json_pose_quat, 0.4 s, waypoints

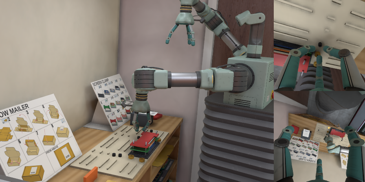R 382 1 512, 0 0 -100, 0 100 0, 142, tips 0 -82 147, 71 41 147, -71 41 147. L 499 194 69, 0 1 -100, 86 -52 0, 26, tips 0 21 147, 18 -11 147, -19 -11 147. Base. Camera -282 1517 577, 51 -84 -20, -85 -53 6
{"right": {"position": [0.382, 0.001, 0.512], "rotation": [0.002, -0.001, -1.000, 0.000], "gripper": 0.142, "thumb": [0.000, -0.082, 0.147], "index": [0.071, 0.041, 0.147], "middle": [-0.071, 0.041, 0.147]}, "left": {"position": [0.499, 0.194, 0.069], "rotation": [0.004, -0.871, -0.491, -0.002], "gripper": 0.026, "thumb": [0.000, 0.021, 0.147], "index": [0.018, -0.011, 0.147], "middle": [-0.019, -0.011, 0.147]}, "base": [0.000, 0.000, 0.000]}

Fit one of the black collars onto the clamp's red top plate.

{"right": {"position": [0.381, 0.002, 0.512]}, "left": {"position": [0.501, 0.193, 0.048], "rotation": [0.001, -0.875, -0.483, -0.004], "gripper": 0.015, "thumb": [0.000, 0.014, 0.144], "index": [0.011, -0.006, 0.143], "middle": [-0.011, -0.006, 0.143]}}
